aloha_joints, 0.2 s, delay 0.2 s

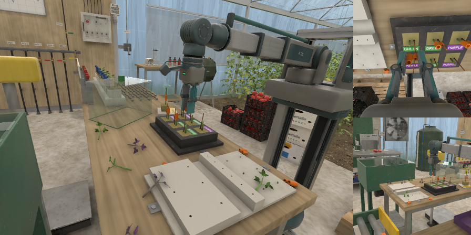R joints -5 93 139 138 0 -93 4, 784 59 997, 1 0 -100, 0 -100 0, 22. Torso joints 695. Camera 1099 543 1174, -46 -81 -35, -88 47 7
[-0.082, 1.625, 0.139, 0.138, -0.005, -1.618, 0.078, 0.23, 0.695]

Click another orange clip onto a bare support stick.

[-0.083, 1.610, 0.140, 0.139, -0.009, -1.615, 0.079, 0.19, 0.695]
